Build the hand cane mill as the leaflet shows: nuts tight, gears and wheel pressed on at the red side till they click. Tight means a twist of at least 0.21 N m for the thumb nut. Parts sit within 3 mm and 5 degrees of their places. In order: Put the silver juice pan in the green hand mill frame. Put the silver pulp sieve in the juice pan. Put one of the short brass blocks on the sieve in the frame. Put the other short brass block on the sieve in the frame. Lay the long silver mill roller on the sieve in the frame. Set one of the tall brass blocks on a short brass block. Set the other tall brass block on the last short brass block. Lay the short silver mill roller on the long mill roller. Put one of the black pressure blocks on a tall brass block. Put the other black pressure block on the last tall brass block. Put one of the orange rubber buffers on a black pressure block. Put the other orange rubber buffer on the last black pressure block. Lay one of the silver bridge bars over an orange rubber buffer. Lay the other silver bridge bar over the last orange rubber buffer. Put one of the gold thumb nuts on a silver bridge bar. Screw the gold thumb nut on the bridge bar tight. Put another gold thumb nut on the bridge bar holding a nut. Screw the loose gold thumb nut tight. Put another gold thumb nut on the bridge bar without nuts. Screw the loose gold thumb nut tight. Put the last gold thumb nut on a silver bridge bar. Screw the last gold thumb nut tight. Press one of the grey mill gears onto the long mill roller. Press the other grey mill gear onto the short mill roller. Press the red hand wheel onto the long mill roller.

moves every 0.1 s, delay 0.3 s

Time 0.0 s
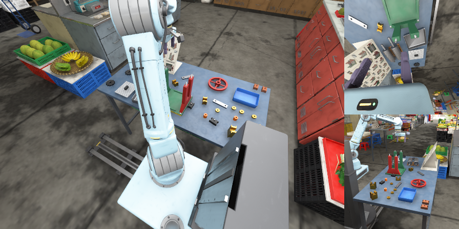C554 R493592414500600500454500411072e483526334 E437555

hold
B500500498
B501500493
B503500487
B505500480
B506500474
B507500467
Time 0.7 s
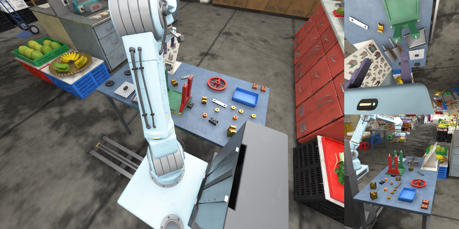C554 R493592414500600500454500411072e483526334 E437555

B509500460
B510501455
B512501449
B514501444
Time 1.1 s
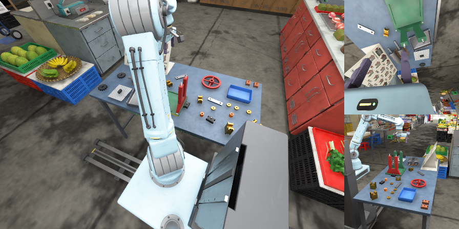C554 R493592414500600500454500411072e483526333 E437555

B515503439
B516504435
B518505430
B519506427
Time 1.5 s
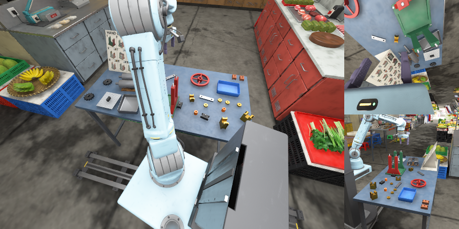C555 R493592414499600500454500411072e483526333 E437555

B520507424
B520509421
B520511419
B521513417
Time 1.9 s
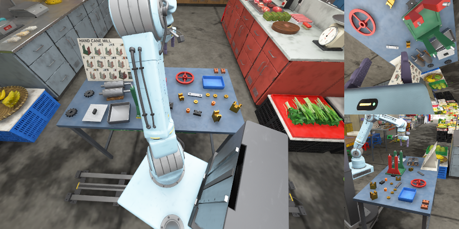C554 R493592414499600500454500411072e483526333 E437555

B520514416
B520515415
B519516414
B517518416
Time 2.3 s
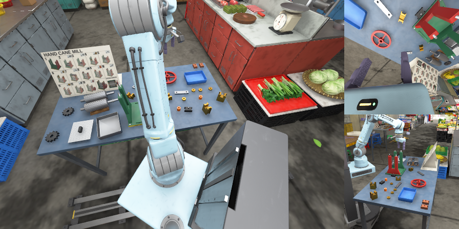C554 R493592414499600500454500411072e483526333 E437555

B515519416
B514519417
B513518419
B511518422
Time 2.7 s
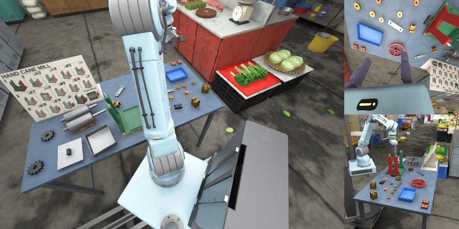C554 R493592414499600500454500411072e483526334 E437555

B508518425
B507518429
B506517432
B505515437
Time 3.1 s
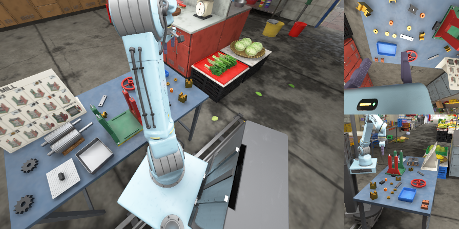C554 R493592414499600500454500411072e483526334 E437555

B504513442
B502512447
B501510453
B501509458
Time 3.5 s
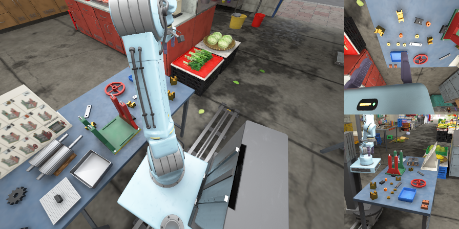C554 R493592414499600500454500411072e482526334 E437555

B501508465
B500506471
B500504477
B500503483
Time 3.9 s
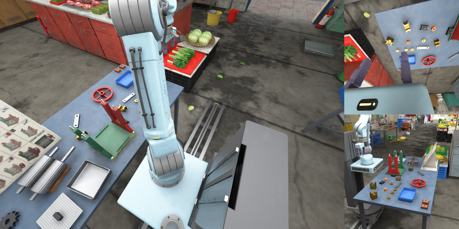C554 R493592414499600500454500411072e483526334 E437555

B500502491
hold
hold
hold
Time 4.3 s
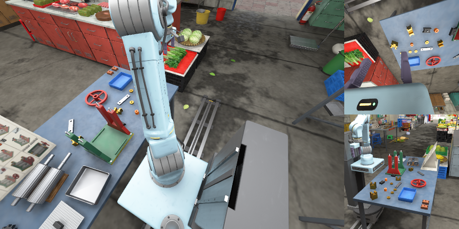C554 R493592414500600500454500411072e483526334 E437555

hold
E510499
E534497
E567494
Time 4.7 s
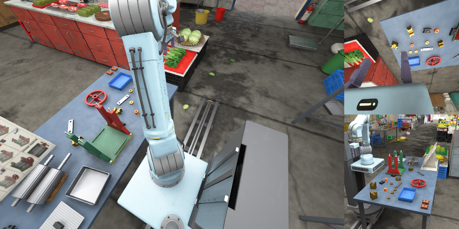C554 R493592414500600500454500411072e483526334 E437555

E600491
E626489
E641488
E644488
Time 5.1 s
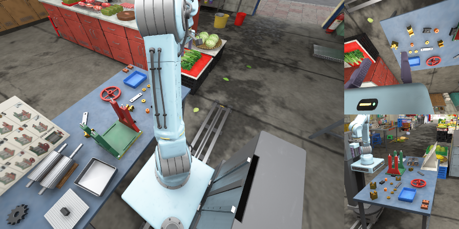C554 R524592412500600500439500420072e501527335 E447554

E633489
E610490
E577493
hold
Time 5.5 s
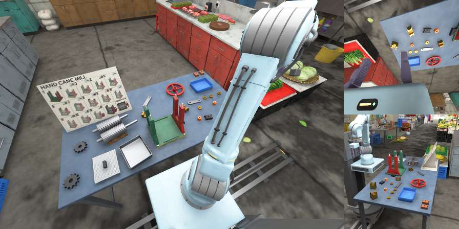C551 R620593368500600500405500468072e558528316 E480551

hold
hold
hold
hold
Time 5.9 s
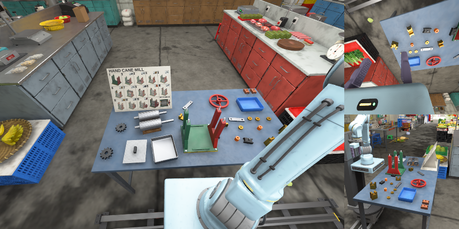C549 R657594321500600500400500500072e582528293 E499549

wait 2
R493500512500497500500
R485500526500493500500
R476500538500490500500
R469500546500488500500
